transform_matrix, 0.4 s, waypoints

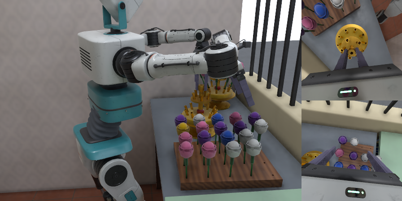R 489 -324 290, 38 -18 -91, -42 -91 0, 128. L 485 -36 246, 1 1 -100, -69 72 0, 32. Base. Camera -320 -1118 704, 40 84 -36, 89 -45 -3
right matrix: 0.821 -0.425 0.381 0.489 -0.384 -0.905 -0.180 -0.324 0.422 0.002 -0.907 0.290; gripper: 0.128
left matrix: -0.720 -0.694 0.010 0.485 -0.694 0.720 0.005 -0.036 -0.011 -0.003 -1.000 0.246; gripper: 0.032
base: 0.000 0.000 0.000

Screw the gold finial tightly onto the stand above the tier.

right matrix: 0.821 -0.424 0.381 0.489 -0.384 -0.906 -0.180 -0.324 0.421 0.001 -0.907 0.289
left matrix: -0.994 0.108 0.009 0.483 0.108 0.994 -0.005 -0.039 -0.010 -0.004 -1.000 0.245; gripper: 0.021
